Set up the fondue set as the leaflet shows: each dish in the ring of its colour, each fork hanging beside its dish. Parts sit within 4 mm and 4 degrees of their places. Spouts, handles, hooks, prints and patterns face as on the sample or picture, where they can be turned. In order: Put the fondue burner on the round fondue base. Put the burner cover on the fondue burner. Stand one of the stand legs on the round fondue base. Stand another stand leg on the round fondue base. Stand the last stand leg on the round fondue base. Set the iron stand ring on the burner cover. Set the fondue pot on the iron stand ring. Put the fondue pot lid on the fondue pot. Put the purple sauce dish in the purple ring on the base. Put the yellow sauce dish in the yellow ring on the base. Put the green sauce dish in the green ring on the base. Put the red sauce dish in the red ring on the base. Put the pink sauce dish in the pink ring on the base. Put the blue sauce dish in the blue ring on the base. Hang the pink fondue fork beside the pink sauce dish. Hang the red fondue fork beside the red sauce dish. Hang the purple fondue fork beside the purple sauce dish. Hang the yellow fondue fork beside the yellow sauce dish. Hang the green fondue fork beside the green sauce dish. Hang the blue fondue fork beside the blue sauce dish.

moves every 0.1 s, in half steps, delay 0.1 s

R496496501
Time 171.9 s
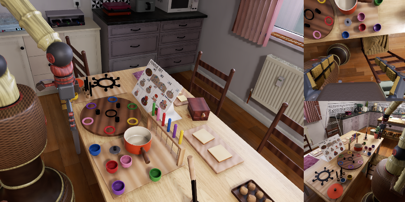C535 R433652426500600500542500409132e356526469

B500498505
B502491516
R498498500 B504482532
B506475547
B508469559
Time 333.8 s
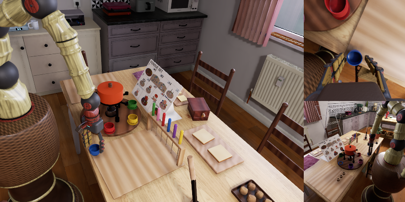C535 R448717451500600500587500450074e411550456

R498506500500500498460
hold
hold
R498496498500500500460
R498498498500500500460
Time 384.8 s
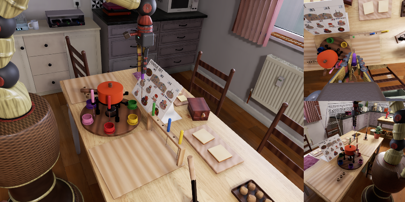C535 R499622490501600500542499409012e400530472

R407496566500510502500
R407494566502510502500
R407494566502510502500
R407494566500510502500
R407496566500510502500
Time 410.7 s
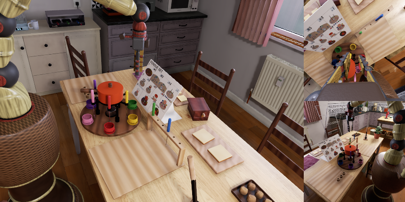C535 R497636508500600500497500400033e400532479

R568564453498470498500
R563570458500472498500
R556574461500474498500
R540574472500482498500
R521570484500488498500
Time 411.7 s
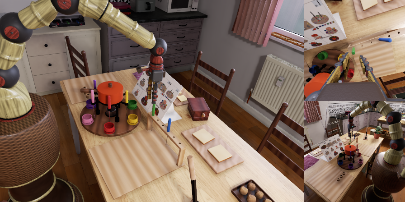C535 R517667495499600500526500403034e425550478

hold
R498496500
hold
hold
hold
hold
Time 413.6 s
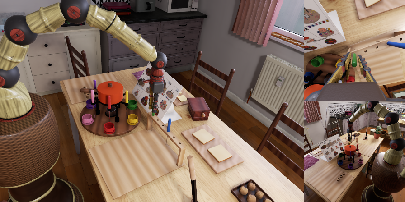C535 R520684497500600500526500403025e431558480

hold
hold
hold
hold
hold
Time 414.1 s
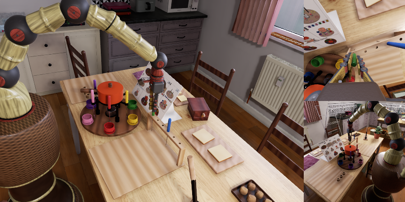C535 R520684497500600500526500403013e432558480

R498492500
R498482500
R498464500
R496446501
R496430499
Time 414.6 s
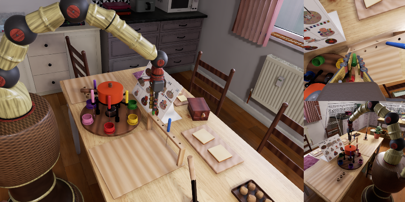C535 R520681497500600500526500403012e431557479

R496426499
R498438498
R500456500
R498474500
R498486500
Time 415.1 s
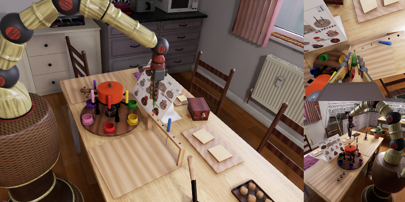C535 R520665497500600500526500403012e426551478

hold
hold
hold
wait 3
R496490499
R496482499
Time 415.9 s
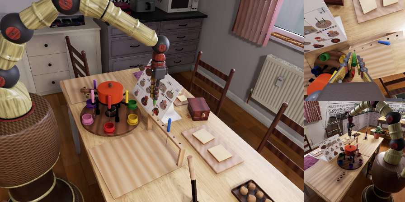C535 R520664497500600500526500403012e425550478

R496466499
R496452501
R493442503
R486442511
R469450532500498500500
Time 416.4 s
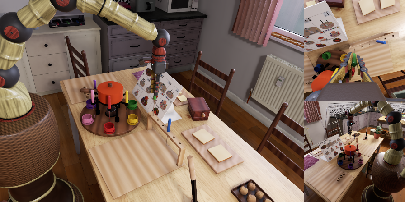C535 R519657497500600500526500403012e422547478

R451458556
R436468573498496500500
R429476578500496500500
R428482581500496502500
R430482580500496502500
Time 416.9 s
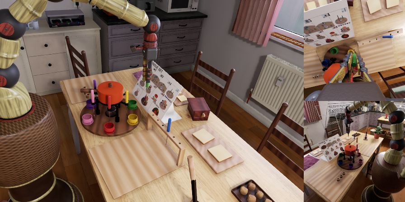C535 R507646512501600499528499404012e412540483

R428486581500494502500
R428488581
R428490581502496502500
R429490578502496502500
R439494566502496500500
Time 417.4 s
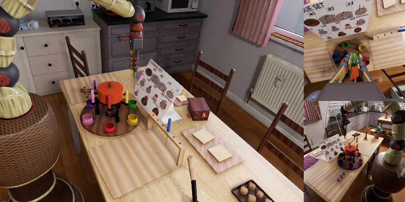C535 R488643534500600499532499405012e401535489

R452498550
R473510528500498502500
R490518510
R500520500
R502510498502500500500
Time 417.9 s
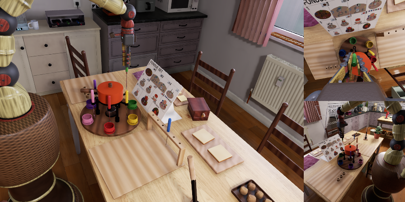C535 R478645545500600499534499406012e397535493

R497502496
hold
hold
hold
hold
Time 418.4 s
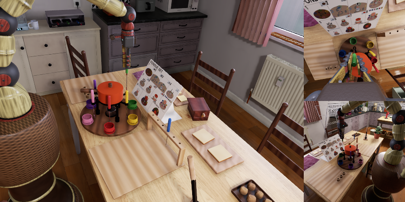C535 R478647545500600500534500406012e397535493

hold
hold
R500496498
hold
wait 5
R498504498
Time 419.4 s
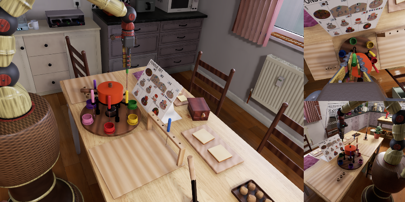C535 R479647545500600500534500406012e397535493

R498512498
R498518498
R498520498
R495524497
R498528498
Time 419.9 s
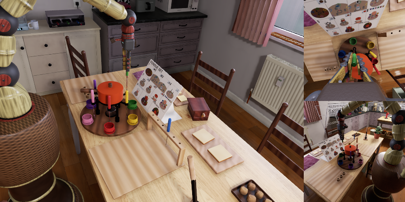C535 R479651545500600500534500406012e399536494

R498544498
R498562498
R498580498
R500584500
R500572498
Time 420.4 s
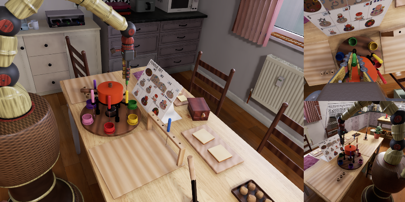C535 R479669545500600500534500406012e403541497

R498550498
R498526498
R496512499
R498504498
hold
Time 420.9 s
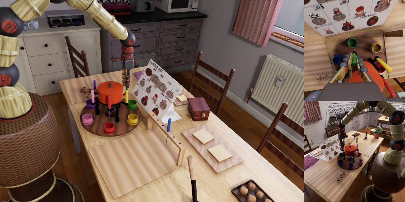C535 R479679545500600500534500406012e408546500

hold
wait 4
R498498498
R496500499
R496502499
R498502498
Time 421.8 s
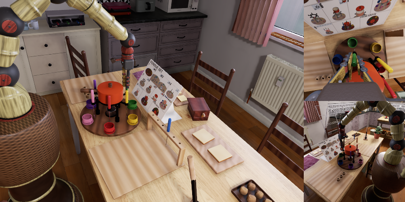C535 R479680545500600500534500406012e408546500

R498500498
hold
hold
R498496498500500500513
hold
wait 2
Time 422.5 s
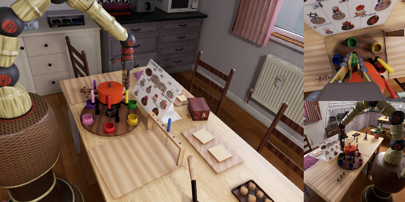C535 R478681545500600500534500406012e408547500

hold
hold
hold
hold
hold
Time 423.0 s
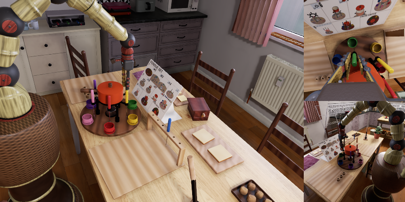C535 R478681545500600500534500406025e408547500

hold
R498488500
R498476500
R500450498
R499428496
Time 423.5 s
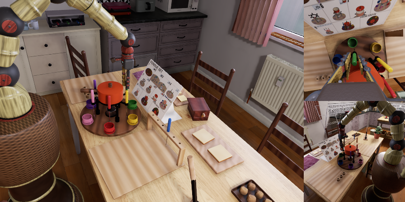C535 R478679545500600500534500406025e407546500

R501404494
R502392489
R509386484500498500500
R514388479
R521392472498498500500
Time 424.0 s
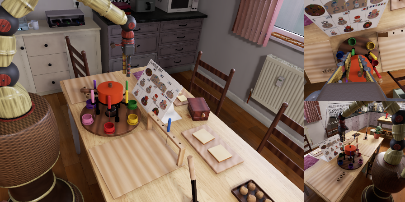C535 R480655543500600500535500406025e399537493

R529398460498496500509
R540414444500494500500
R550432430500494500500
R558460418500492500500
R563486413498492500500
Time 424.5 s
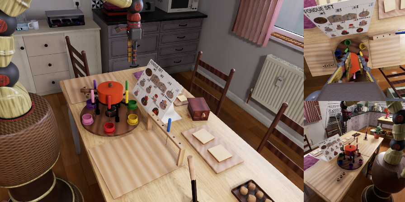C535 R489631531500600500538500408026e397532486

R565510411498492500500
R563522413498492500500
R561528411500492498500
R561526411500492498500
R559526412500492498500
